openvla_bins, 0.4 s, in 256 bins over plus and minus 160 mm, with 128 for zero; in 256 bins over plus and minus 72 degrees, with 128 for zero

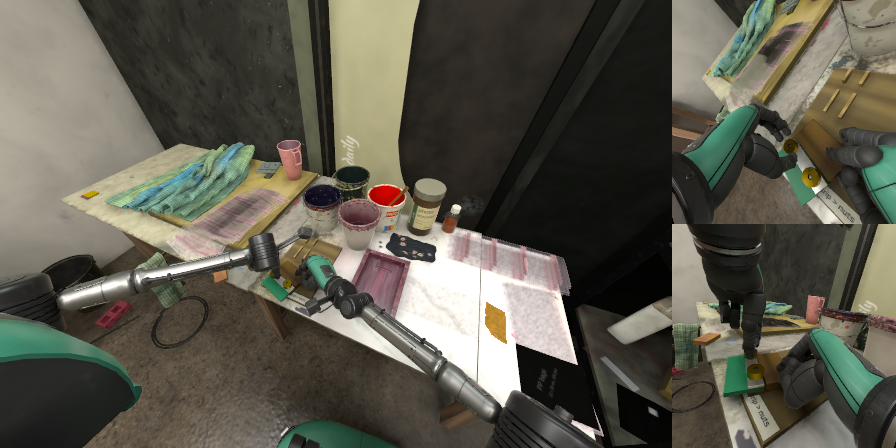R -109 147 671, -64 33 70, -19 -94 27, 0, tips 21 44 80, 17 51 125, 6 44 75, -10 40 66, -22 38 60. L -181 135 659, 6 72 69, 59 53 -61, 28, tips 17 -26 123, 24 -70 125, 5 -69 125, -9 -41 59, -21 -40 54. Base. Camera 596, -4 -73 -69

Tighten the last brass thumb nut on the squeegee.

128 128 128 128 128 128 0 128 128 128 128 128 128 128 128 128 128 128 128 128 128 128 128 130 130 127 116 116 90 128 128 128 128 128 128 128 128 128 127 129 130 128 128 130 128 128 128
